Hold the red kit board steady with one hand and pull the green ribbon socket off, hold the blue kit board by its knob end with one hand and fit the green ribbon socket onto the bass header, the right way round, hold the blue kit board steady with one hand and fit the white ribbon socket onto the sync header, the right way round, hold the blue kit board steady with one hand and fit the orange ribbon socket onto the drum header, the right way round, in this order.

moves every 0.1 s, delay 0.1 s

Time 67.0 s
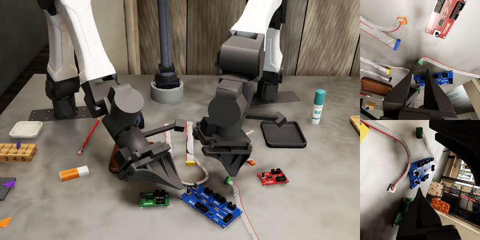C531 R501629394555555437552419474000 L523626406473596490529498404029

L501502499504523502500
L502503499504523503500
L502503499503524504500
L501504499503524505500
L501504499503523505500
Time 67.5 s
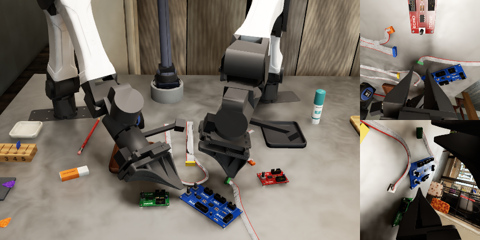C531 R501629394555555437552419474000 L523626406469595504494503400029

L501504499503522505500
L501504499503520506500
L500503499503517505500
L500503499502512504500
L500503499502507503500
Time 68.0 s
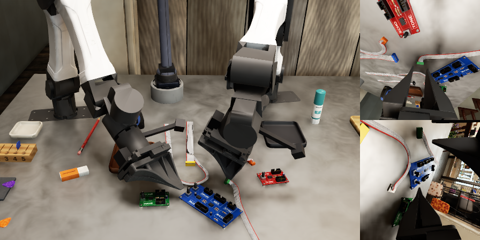C531 R501629394555555437552419474000 L524627406465592517465504406029

hold
L501502499501501501500
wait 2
L501504500500500501500
L501506500499500502500
L502509501499499502500
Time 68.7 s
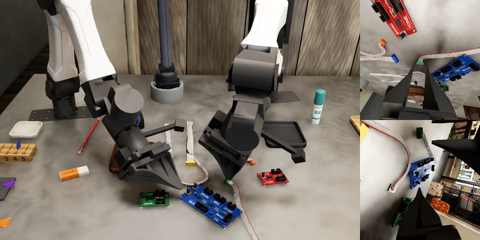C531 R501629394555555437552419474000 L524627406465592519461504408029

L502508502499498501500
L499504501
L497499501498500501500
L498497500
hold
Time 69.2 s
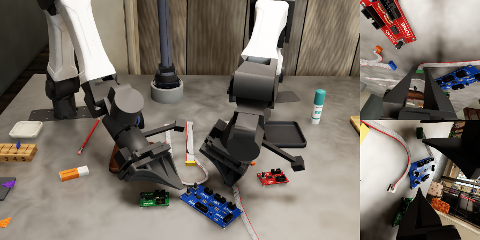C531 R501629394555555437552419474000 L524633407464591519462504408029

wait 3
L498492499
L498492498
hold
hold
L497492498497500502471
hold
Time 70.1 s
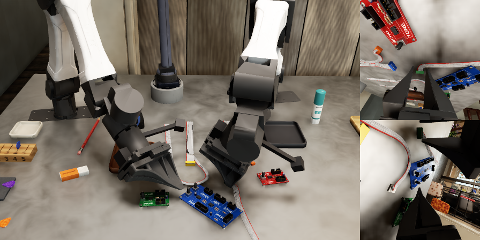C531 R501629394555555437552419474000 L524633407464591519462505408029

hold
L498495500499500501500
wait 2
R501494500499499500500 L501491497500500500500
R501484499 L503485495499501499500
R503485497498499499500 L500475490493504496500
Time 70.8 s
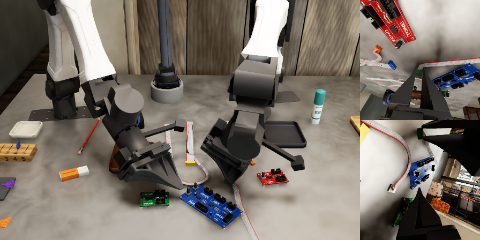C531 R501629394555555437552419474000 L524632407464591518462503408016

R505489496 L499470487487507493500
R506499498498498498500 L499468486483508490500
R505506500499498499500 L497465486480509489500
R504509502 L496465484479509489500
L497468484480508489500
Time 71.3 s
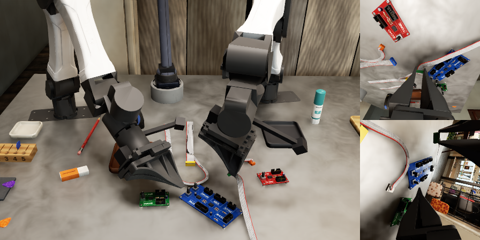C531 R501628394555555437552418474000 L524622402476597506454494411016

L498473483481507488500
L498479482482507487500
L497491481483508485500
L496502479485508484500
L495508477485507483500
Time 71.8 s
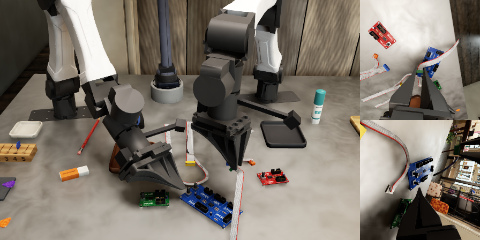C531 R502628394556554437552418475000 L523613395494598483443482420016

L493512472486507483500
L491523469488507482500
L489533468491507482500
L488532472493506485500
L489525478494504489500
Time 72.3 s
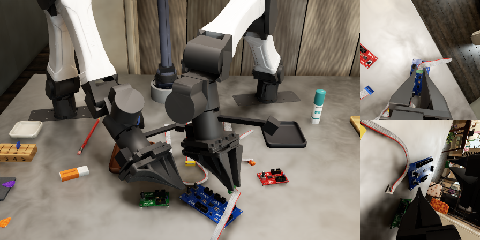C531 R502628394556554437552418475000 L521619383515592464431484429016

L492513485
L494506491497502497500
L496502495
hold
hold
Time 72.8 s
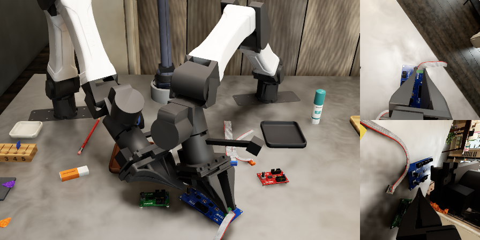C531 R502628394556555437552418475000 L519625378522588459427487433016

hold
hold
hold
hold
hold
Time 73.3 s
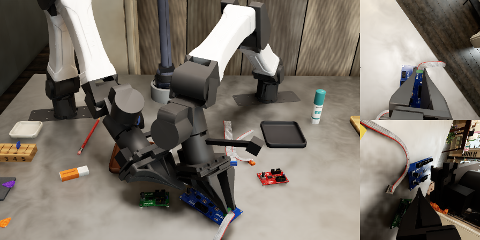C531 R502628394556555437552418475000 L519625378522588459427487433016

hold
hold
hold
hold
hold
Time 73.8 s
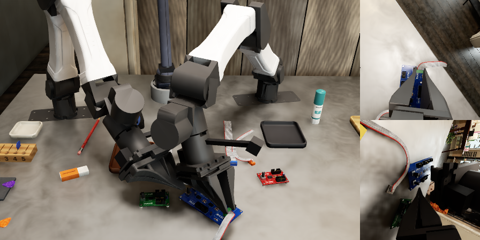C531 R502628394556555437552418475000 L519625378522588459427487433016

hold
R501512504501499500500
R501517504
R501519504502499500500
R501517503
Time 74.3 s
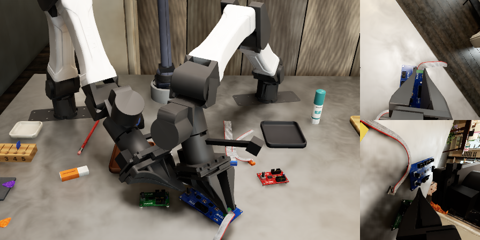C531 R502630394556554437552418475000 L519625378522588459427487433016

R500515502501500500500
R498518503502501502500
R493524507505501505500
R489531513508500509500
R484540518511500512500
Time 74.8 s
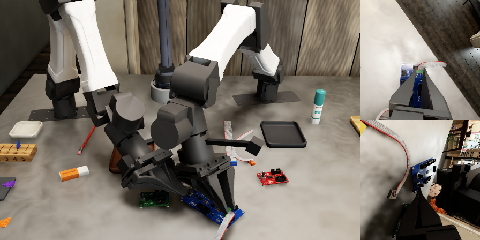C531 R503632393557552436550417476000 L519625378522588459427487433016

R479549523514500515500
R474558529517500518500
R470566534519500520500
R469567534520500521500
R469567534
hold
R469567534
R470565533519500520500
R476554526515500516500
R483541518511500512500
R488529513508500509500
R493518508505500506500
R498506503501500503500
R501497499499500500500
R500498498500499501500
R499501498501499503500
R499505498502498504500
R499510499503499504500
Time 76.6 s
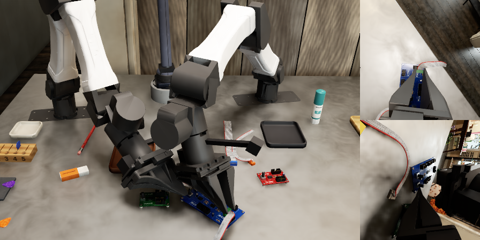C531 R503631392557552436550417476000 L519625378522588459427487433016

R497514501
R495519504
R492525508505500505500
R487531513508500509500
R481540519512501512500
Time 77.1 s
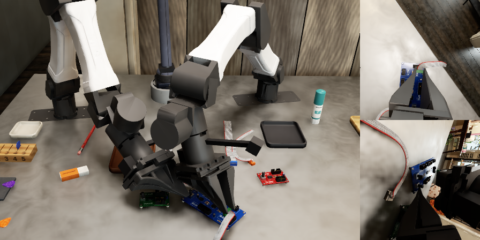C531 R503632392557552437551417477000 L519625378522588459427487433016

R476549524515501515500
R471558529517501518500
R467566534520500520500
R465568535520501521500
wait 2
R473554526516501516500
R480540518511500512500
R486529513508500509500
R491518508505500506500
R495507503502500502500
R498498499500500500500
R497500502500500502500
R496503504501500503500
R498497503501500502500
R501490501501500500500
R499490498500499500500
R497492495500499501500
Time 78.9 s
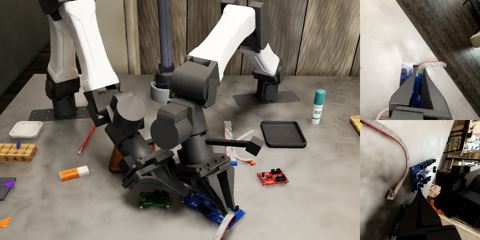C531 R503631392557553437551417477000 L519625378522588459427487433016

hold
hold
hold
R500490494498500500500
R500490493499500501500
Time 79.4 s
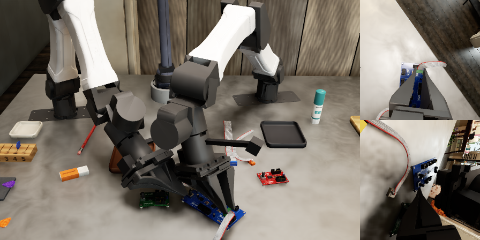C531 R502631392557555438553419476000 L519625378522588459427487433016

R500490493500500502500
R500490494
R500491494
hold
hold
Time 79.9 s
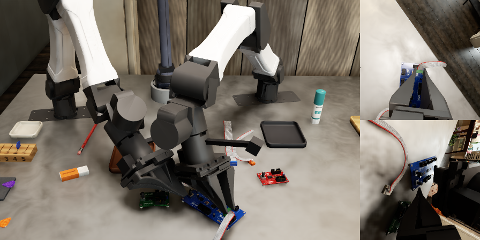C531 R502631391555557439555420475000 L519625378522588459427487433016

hold
R501500496499500500500
R501506495
R501509495500500501500
R500512498
R495518505503500504500
R489525511505500506500
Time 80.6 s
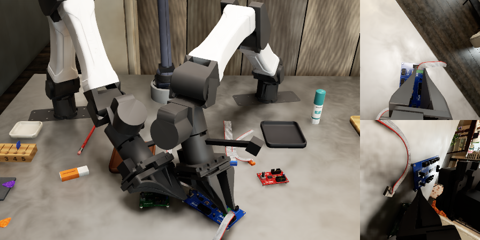C531 R502633390555558440555421474000 L519625378522588459427487433016

R484533517508500509500
R480543523511500512500
R474552528514500515500
R469560532517500518500
R470561534518500518500
R470561534
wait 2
L500504497498498498500
L502505496497496497500
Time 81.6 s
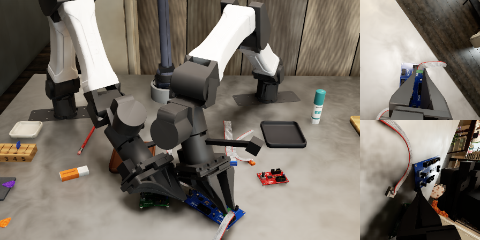C531 R502634391555558440555421474000 L519625378522588459427487433016

L503505496497496497500
L503504496497497497500
hold
hold
hold
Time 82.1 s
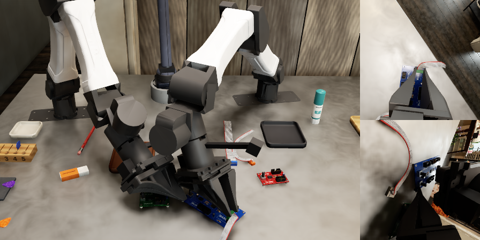C531 R502634391555558440555421474000 L521626377527586458430488430016

L499502498499499500500
hold
L498502498
hold
hold
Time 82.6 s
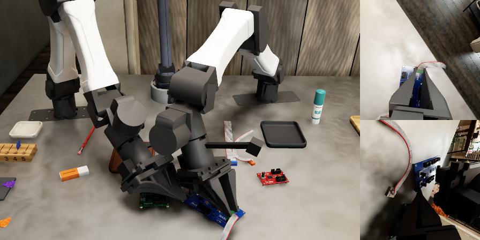C531 R502634391555558440555421474000 L521626377527586457430488430016

hold
L498497500499499501500
L498493502500499502500
L498493503
L498493503
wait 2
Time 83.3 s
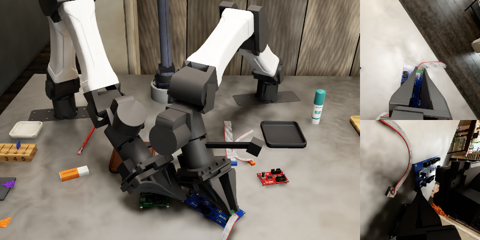C531 R502634391555558440555421474000 L521626378527587459430488429016

hold
L496493500499500503500
L495493499498500503500
L495494499498501503500
L495494499
L496496500499500503500
L497498501500500503500
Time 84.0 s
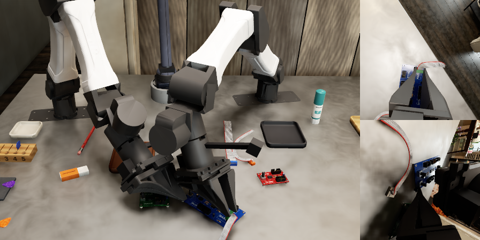C531 R502634391555558440555421474000 L520626378526587458430487430016

L498510506505501502500
L499523512511501501500
L499534518515502501500
L500545524518502500500
L501560533523501500500
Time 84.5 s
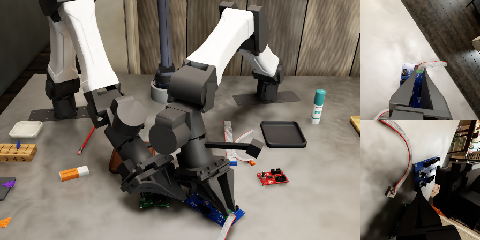C531 R502634391555558440555421474000 L519628379524589461430488429016

L503574542528501500500
L503576544529501500500
hold
L504570540527501500500
L504565536525501500500
L502564536524501500500
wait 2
L509545523517501499500
L513528512511500498500
L515525509509498497500
L517525508508495497500
L517525507508499497500
L517526507509504497500
L515529510510505497500
L511532515512503498500
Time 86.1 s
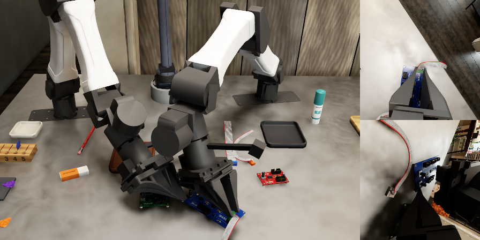C531 R502634391555558439555421474000 L522627377526588460430489430016

L508538519514497498500
R469561533 L505545523517493499500
L502553528520494500500
L500561535524498501500
L499572545528502501500
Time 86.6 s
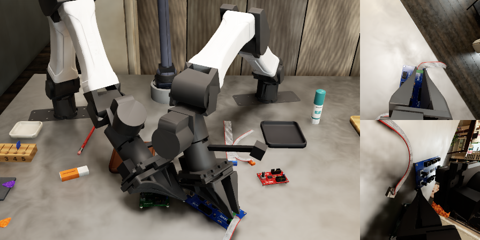C531 R502634391555558440555421474000 L522628377526589462432489428016

L500581552533505502500
L501583554
L500580554
L502571546529502502500
L501562540525503501500
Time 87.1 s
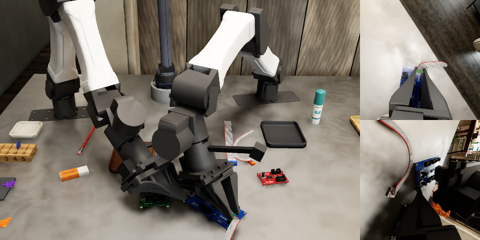C531 R502634391555558440555421474000 L521629378525589462430489429016

L499560539
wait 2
L493544530518505502500
L488530524513506503500
L483529524513504505500
L479531526514503506500
L478532527515508506500
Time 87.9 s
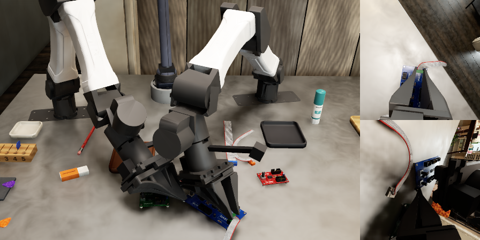C531 R502634391555558440555421474000 L521628378525588460429488430016

L477532527515515505500
L478535530517516505500
L479539532518512505500
L482545535521503505500
L484550537523496504500
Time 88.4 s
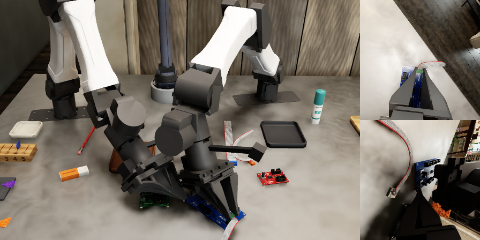C531 R502634391555558440555421474000 L520628377522588458426487434016

L489556540525495503500
L494563544527498501500
L498572552530503501500
L501581558533506500500
L502583560534506500500
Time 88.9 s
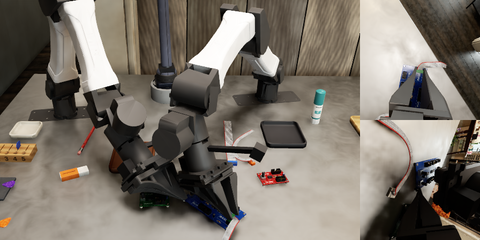C531 R502634391555558440555421474000 L520629378524589461430488429016

L503581559
L502572552530504499500
L502562544526503499500
L501561543
L501561543
L501561543526503500500
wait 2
L493545533520506501500
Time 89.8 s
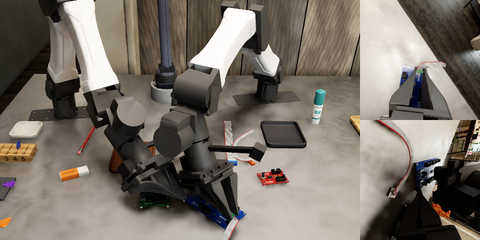C531 R502634391555558440555421474000 L521629378523588459429487431016

L485531524514508502500
L478529524514506505500
L472531525514504507500
L470530525514507507500
L470530524514512506500
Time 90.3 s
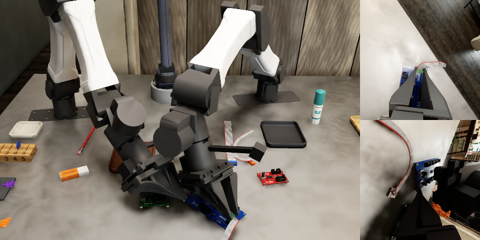C531 R502634391555558440555421474000 L520628377523588459429487431016

L471530525514517506500
L471531526514519506500
L472531527514518507500
L473533529516514506500
L475535532518512506500
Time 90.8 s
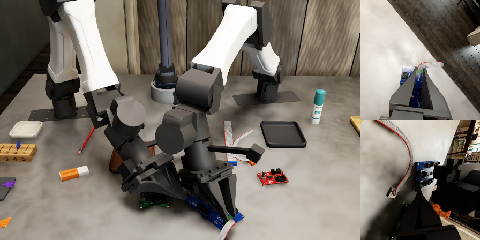C531 R502634392556558441555421474000 L518628376519587455422485439016

L476538534519510505500
L476540535520506505500
L477541535520502505500
L477542534521498505500
L477544535521496505500
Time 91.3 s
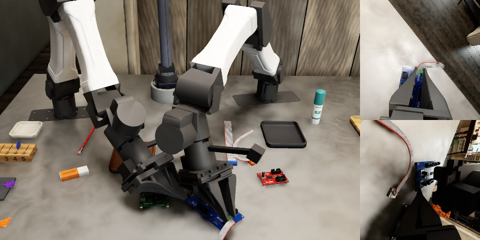C531 R502634392556558441555421474000 L518628376519588456424485436016

L479546536521498504500
L481549537520500504500
L486555539522501502500
L492562543525501501500
L497571552529504500500
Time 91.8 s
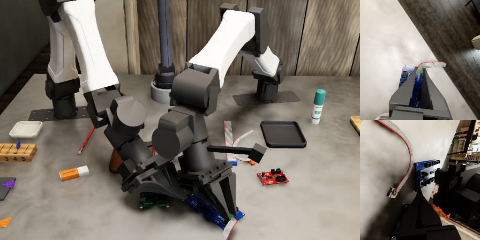C531 R502634392556558441555421474000 L519629377523589461429488431016

L502579560533507499500
L504581562534507499500
L504579561534506498500
L502570553530504498500
L501560546526503498500
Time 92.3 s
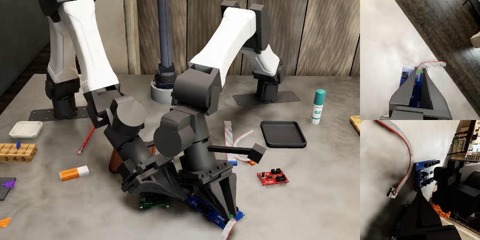C531 R502634392556558441555421474000 L519629378522589459426487433016

L501558544
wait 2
L502571554531503499500
L505585564537502499500
L507598575542501499500
L510611586548501500500
L512622599555500499500
L514631610560499499500
L515631612561499499500
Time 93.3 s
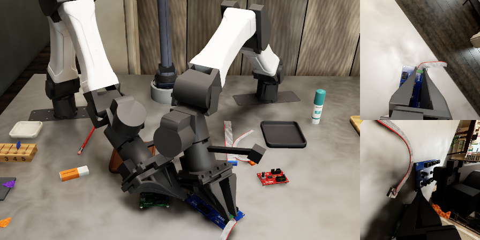C531 R502634392556558441555421474000 L519631378521589461426488433016

L515628610559499499500
L512616597553500499500
L510603582546500499500
L508589567538501499500
L505576554532501500500
L505569547528502500500
L503560541524502500500
L500543530518502500500
L500524518511501500500
L499506509504500501500
L498492502500500501500
L497490501499500501500
L497491501
L497491501
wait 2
R476547522513501515500 L497496501
R483534513508502511500 L498500502500500500500
R488523508505501507500 L498501502
R491512502502502504500
R498500498499501501500
R502491494497501499500 L499501502500500500511
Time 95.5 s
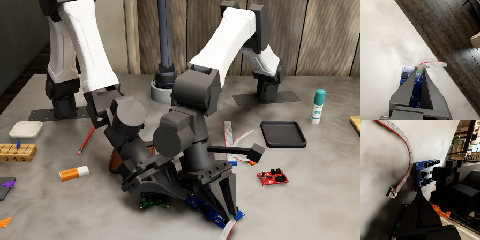C531 R502633391556557440554420475000 L520628377523587457427487433016

R502490493496501498500
R502490492 L498501502
hold
R502491494 L498498501
L498491501499500501500
R501490494 L499483503498500502500
